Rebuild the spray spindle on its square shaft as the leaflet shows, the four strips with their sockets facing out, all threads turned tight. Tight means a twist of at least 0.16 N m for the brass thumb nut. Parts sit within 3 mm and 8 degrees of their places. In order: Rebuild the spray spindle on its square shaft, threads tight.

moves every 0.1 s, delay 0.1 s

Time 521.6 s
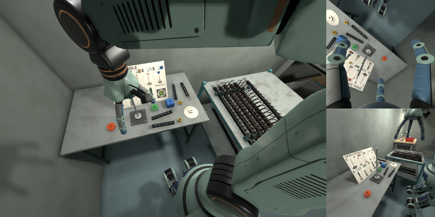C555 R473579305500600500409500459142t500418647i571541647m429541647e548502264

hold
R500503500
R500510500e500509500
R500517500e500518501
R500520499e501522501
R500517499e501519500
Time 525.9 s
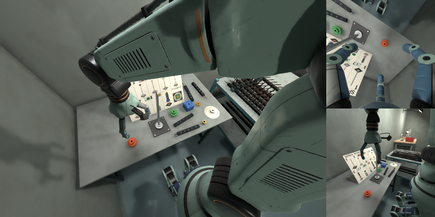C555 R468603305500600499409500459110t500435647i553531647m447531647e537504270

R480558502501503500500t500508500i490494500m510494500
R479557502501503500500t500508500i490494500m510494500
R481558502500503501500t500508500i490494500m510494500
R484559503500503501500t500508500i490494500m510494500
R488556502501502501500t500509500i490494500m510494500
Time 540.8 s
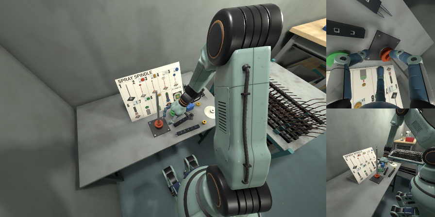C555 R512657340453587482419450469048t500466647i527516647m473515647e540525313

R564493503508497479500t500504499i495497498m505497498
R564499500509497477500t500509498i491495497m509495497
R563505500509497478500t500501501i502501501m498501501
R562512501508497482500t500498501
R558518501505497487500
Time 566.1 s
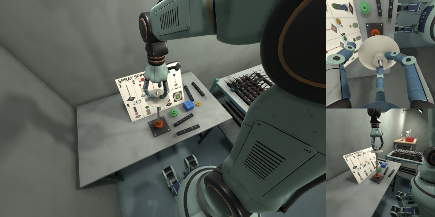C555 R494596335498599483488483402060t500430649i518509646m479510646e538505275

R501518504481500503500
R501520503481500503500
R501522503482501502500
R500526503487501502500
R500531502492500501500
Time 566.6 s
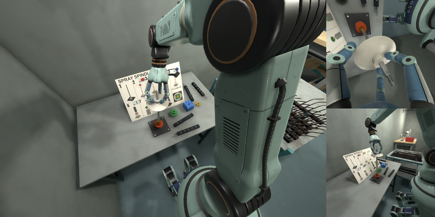C555 R494606335494587451488451414060t500430649i518509646m479510646e531513294

R501539501496500501500
R501546501
R500548501500500500500
R500548501
R500549501
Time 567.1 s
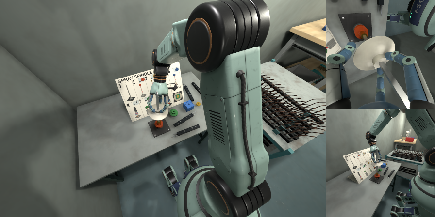C555 R494629336493584446489446417059t500430649i518509646m480510646e526522306

R501547501
R501544501
R500539501
R500528501
R500517501
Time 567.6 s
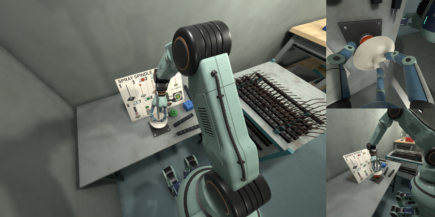C555 R494652336493584446489446417059t500430649i518509646m480510646e521534316

R500507501
Rt500495499i494497498m506497498
R500504500i495496498
Rt500495499
Rt500496500i504502500m496502500
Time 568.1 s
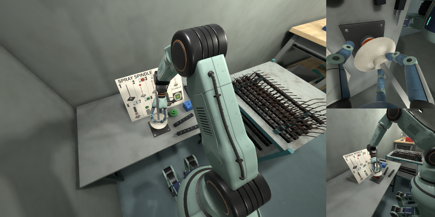C555 R494654336493584446489446417064t500425648i517511645m480513646e520536318

Rt500496499i504502499m496502499
Rt500496499
Rt500495499i505500499m495500499
Ri506499500m493500500
Rt500496499i508499501m491500501
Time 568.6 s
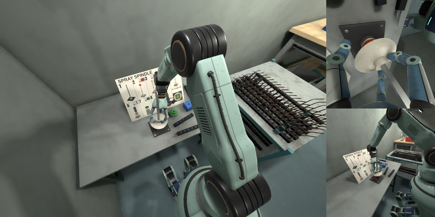C555 R494655336493584447489446416075t500418647i521514644m475516645e520536318

Rt500496499i509501502m490502502
Rt500497499i509503502m492504502
Ri507506502m498504501
Ri505506501m502502500
Ri501503501
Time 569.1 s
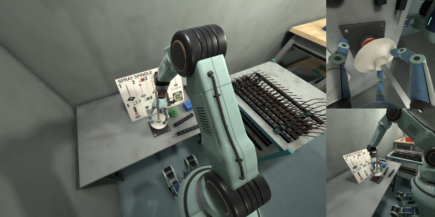C555 R494655336493584447489446416093t500414646i533518646m465519647e520536318

hold
Ri498499500
R500500501t500507501i515508500m484509500
R501497506t500516501
R502493513t500515501
R504486525t500521499
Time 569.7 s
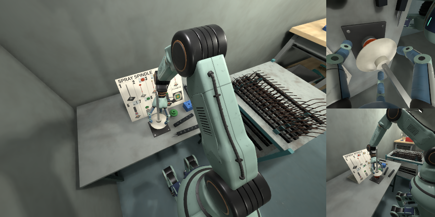C555 R494654338493584447489446416104t500426647i545526647m455527647e521536318

R506481535500502500500t500509500i498499500m502498500
R508481536502509499500t500512500i488493499m512493499
R511482531504517499500t500504500i497499500m503498500
R518483528507526498500t500504500i504503500m496503500
R526483526509534496500
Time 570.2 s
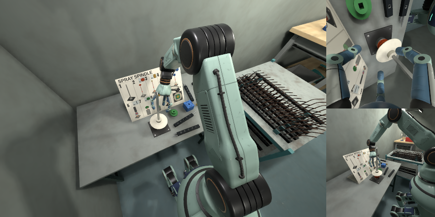C555 R498644355485587452473450418087t500443647i542524647m458524646e526537321

R531487521510538494500m495503500
R533491517509540492500
R532494512508541491500
R532497509506540490500
R532500507504540490500
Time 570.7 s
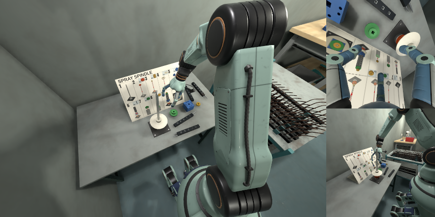C555 R515639366473595485417469454096t500443647i548528647m452528647e537524312

R531504507503540489500
R530507506501540489500
R530509505500540489500
R531513504498541489500
R530517503497541490500
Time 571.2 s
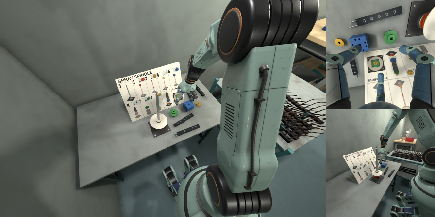C555 R533643370488599502404488526096t500443647i548528647m452528647e541520307

R529522503497540492500
R528526502497538495500
R522528501498532497500
R516527501499525498500
R509520500500516499500
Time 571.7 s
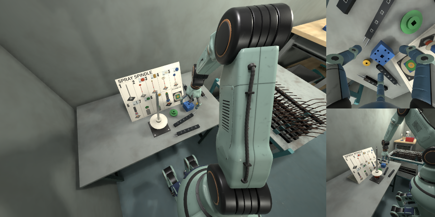C555 R547656371500600500442500582096t500443647i548528647m452528647e543526315

R503513500500508500500
R501507499500504500500
hold
R500500500
hold
hold
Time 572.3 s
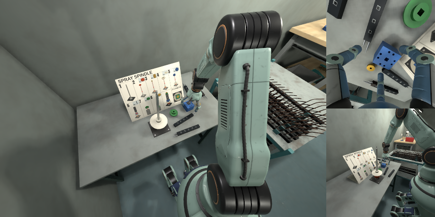C555 R549661371500600500453500588096t500443647i548528647m452528647e544530319

R499503500
R499506500
R499508500
R500509499500501500500
R500508499
R500506500
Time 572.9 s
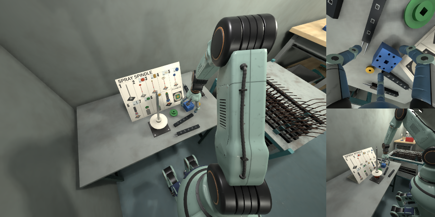C555 R549665371500600500453500588096t500443647i548528647m452528647e544532321

hold
R500501500
hold
hold
Ri484490500m516491500
Ri484491500m515491500
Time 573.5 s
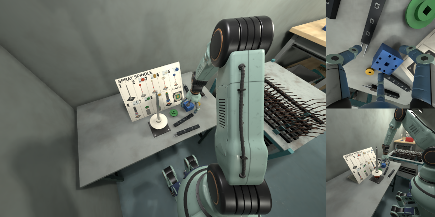C555 R549666371500600500454500589096t500443647i548528647m452528647e544533322

Ri485491500m515491500
Ri488493500m512493500
Ri486492499m513493500
Ri485494498m514494499
Rm513496498
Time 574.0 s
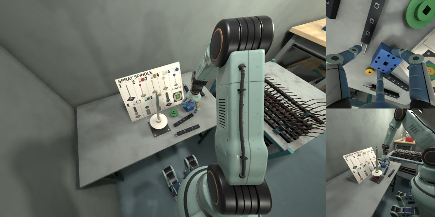C555 R549666371500600500454500589073t500443647i534516648m465517648e544533322

Ri487498498
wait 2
R500494500
R500484500500500500500
R498466499
R496450498500499500500
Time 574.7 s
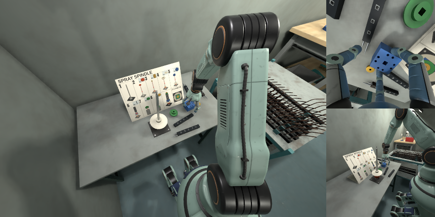C555 R549661371500600500454500589073t500443647i534516649m465516648e544531319

R493441496500496500500
R489439494500491500500
R485437492500484500500
R483437490499478500500
R480439488499474500500
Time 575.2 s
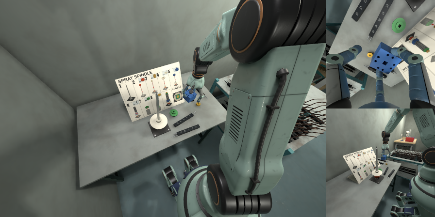C555 R543629367500600501438499578073t500443647i534516649m465516648e543515300

R477439487499471500500
R474441485499469500500
R472442483500468500500
R469444481500467500500
R466446480499466500500
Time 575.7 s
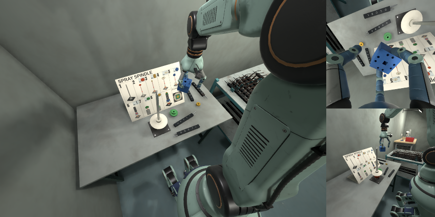C555 R529596358500600501405500532073t500443647i534516649m465516648e541506279

R463451477499468500500
R460455474499469500500
R457464471499472500500
R456476470499475501500
R462494473499481501500
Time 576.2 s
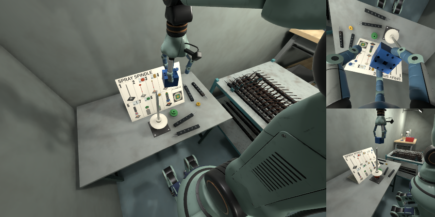C555 R508573344501600501403501476073t500443647i534516649m465516648e543502266

R471509479499487501500
R483513488499492501500
R493511495499495501500
R498506499
R499503500
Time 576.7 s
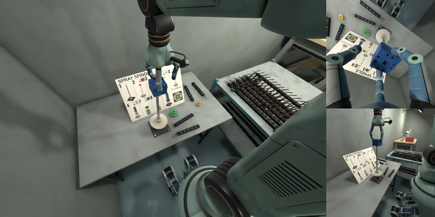C555 R498577336500600500409500458073t500443647i534516649m465516648e545502264

hold
hold
hold
R499499500
R497500500
R497502500
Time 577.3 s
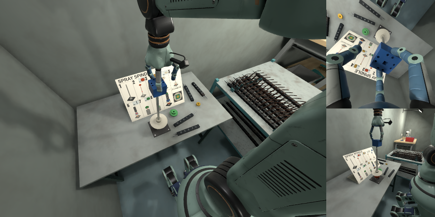C555 R498577336500600500409500458073t500443647i534516649m465516648e544502265

R498504500
R500505500
R500505500
R500505500
R500505500
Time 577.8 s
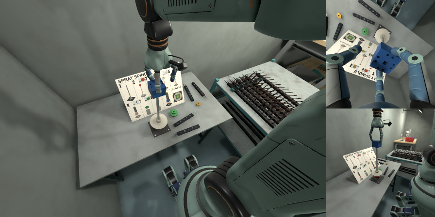C555 R497579336500600500409500458073t500443647i534516649m465516648e544502266

R500505500
R500505499
R500505499
R500505500
R500505500
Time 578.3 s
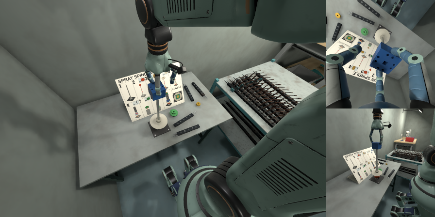C555 R497583336500600500409500458073t500443647i534516649m465516648e544502266

R500505500
R500505500
R500505500
R500505500
R500504500
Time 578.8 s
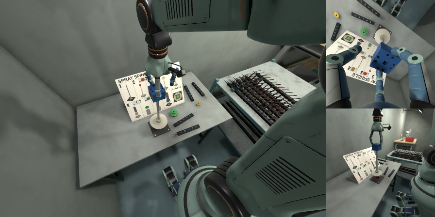C555 R497586336500600500409500458073t500443647i534516649m465516648e543502267

hold
hold
R501503500498500504500
R502507501496500509500
R503513501494500513500
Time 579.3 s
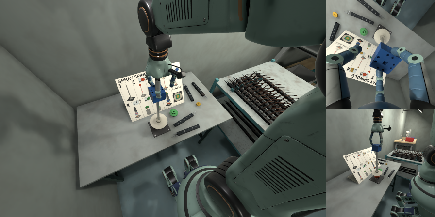C555 R497587336498600499409497458073t500443647i534516649m465516648e543503267

R503518500493500515500
R503523500493500515500
R503526501493500516500
R503528501493500515500
R503529501494500514500
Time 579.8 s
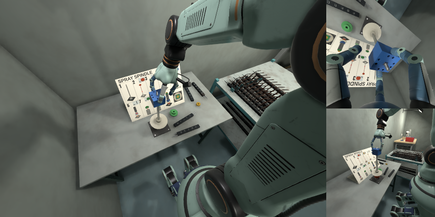C555 R497598337471595487414468460072t500443647i533516649m464516648e542503271

R502533500496500509500
R501538499498500504500
R501541499
R501543499
R501545499500500500500
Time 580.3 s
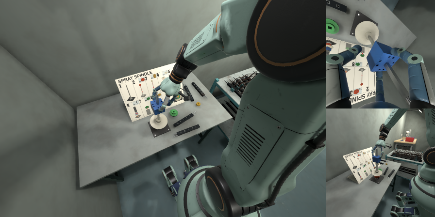C555 R497617337457588481420453463073t500443647i533516649m464516649e539507283

R501544499
R501540499
R501535499
R501524499
R501515499
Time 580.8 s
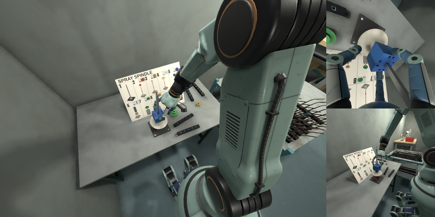C555 R497639337457588481420453463073t500443647i533516649m464516649e535515298

R501507499
hold
hold
Ri510506500m490506500
Ri518510500m482510500
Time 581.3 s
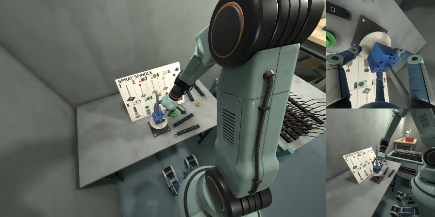C555 R497642337457588481420453463074t500443647i533517649m463518649e535516300

Ri519511500m481511499
R499501499i514508498m487508498
Ri502502498m500502498
Ri497500498m506499499
Ri496499499m507498499
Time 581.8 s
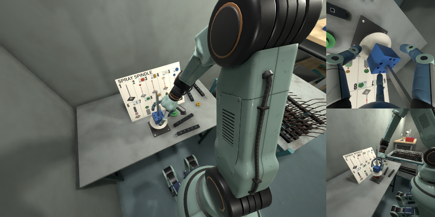C555 R497643337457588481420453463100t500443647i550528648m447528647e534517301

hold
Rm502500500
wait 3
R505497503t500511500i490494500m510494500
R512493506t500512500
R524486511i490494500m510494500
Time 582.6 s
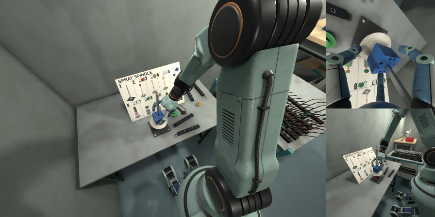C555 R498643337457588481420453463090t500446647i546526647m454526647e535517301

R534481515t500511500i489494500m511494500
R540485518502498496500t500512500i489494500m511494500
R541495518504497492500t500512500i495497500m505497500
R534519510506495486500t500506500i495497500m505497500
R525541501509493481500t500504499i495497499m505497499
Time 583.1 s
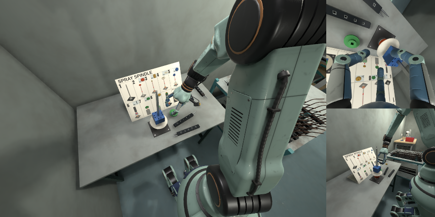C555 R516636345462591483418459460053t500465647i530517647m470517647e541514299

R513551491511493480500t500508497i489494496m512494496
R505551485511493481500t500501500i499500500m501500500
R500544485509494485500
R497536488507496490500
R498524492504498495500
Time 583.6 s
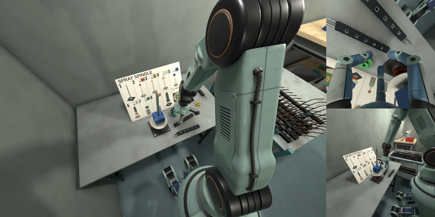C555 R525660342495600496416494446042t500470646i525515646m475515646e534521306

R499513496502499498500
R500506498
hold
R500501500
hold
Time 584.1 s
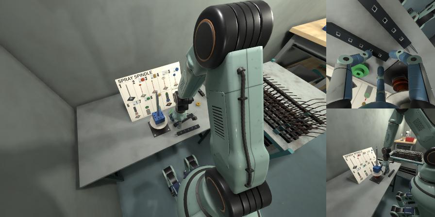C555 R524668340500600500417500444046t500469647i527516647m473516647e531524310

hold
hold
Rt500478500
Rt500472501
Rt500472500
Rt500472496
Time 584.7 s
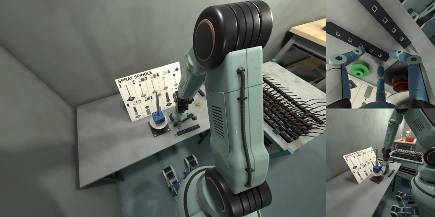C555 R524668340500600500417500444061t500447648i527516647m473516647e531524310

Rt500472493
Rt500474491
Rt500481493
Rt500487495
Rt500491497
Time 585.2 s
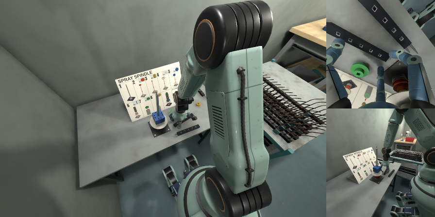C555 R524668340500600500417500444086t500409638i527516647m473516647e531524310

Rt500492497
Rt500492496
Rt500492496
Rt500492495
R499503500t500492495
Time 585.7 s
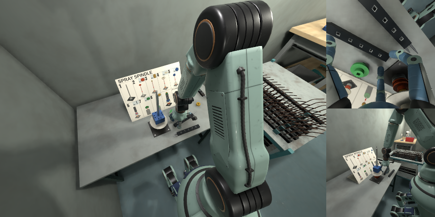C555 R524668340500600500417500444095t500395633i527516647m473516647e531524310

R499506499t500492494
R499509499500501500500t500492492
R500511499t500496495
R500509500t500498497
R500506500t500497498
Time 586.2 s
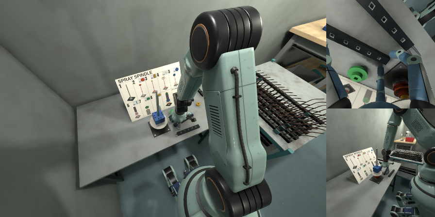C555 R524672339500600500416500445101t500386626i527516647m473516647e530527313

R500504500
hold
Rt500501500
Rt500501501
Ri492495500m509495500
